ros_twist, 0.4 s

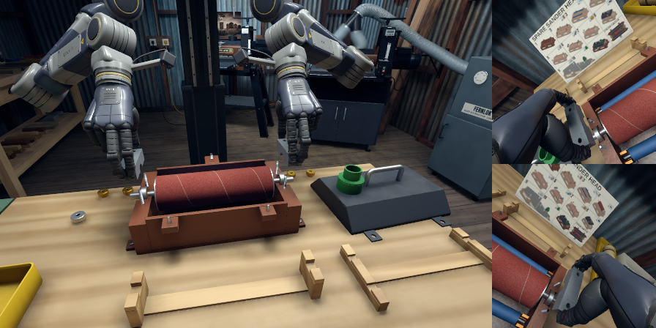R 463 -162 164, 1 0 -100, 100 0 1, 79, tips 15 0 125, 24 93 125, 6 94 125, -10 41 57, -21 40 52. L 465 155 165, 1 0 -100, -100 1 -1, 80, tips 15 -2 124, 23 -98 127, 6 -95 125, -10 -41 57, -22 -41 51. Base. Camera 936 -27 397, -86 16 -48, 19 98 0

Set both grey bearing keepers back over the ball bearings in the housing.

right_twist: {linear: {x: -0.019, y: 0.019, z: -0.040}, angular: {x: 0.00, y: 0.00, z: 0.00}}
right_gripper: {position: 0.064}
right_thumb: {thumb_x: 0.000, thumb_y: 0.000, thumb_z: 0.000}
right_index: {index_x: 0.000, index_y: 0.000, index_z: 0.000}
right_middle: {middle_x: 0.000, middle_y: 0.000, middle_z: 0.000}
right_ring: {ring_x: 0.000, ring_y: 0.000, ring_z: 0.000}
right_little: {little_x: 0.000, little_y: 0.000, little_z: 0.000}
left_twist: {linear: {x: -0.018, y: -0.020, z: -0.041}, angular: {x: 0.00, y: 0.00, z: 0.00}}
left_gripper: {position: 0.065}
left_thumb: {thumb_x: 0.000, thumb_y: 0.000, thumb_z: 0.000}
left_index: {index_x: 0.000, index_y: 0.000, index_z: 0.000}
left_middle: {middle_x: 0.000, middle_y: 0.000, middle_z: 0.000}
left_ring: {ring_x: 0.000, ring_y: -0.003, ring_z: -0.003}
left_little: {little_x: 0.000, little_y: 0.000, little_z: 0.000}
cmd_vel: {linear: {x: 0.000, y: 0.000}, angular: {z: 0.000}}
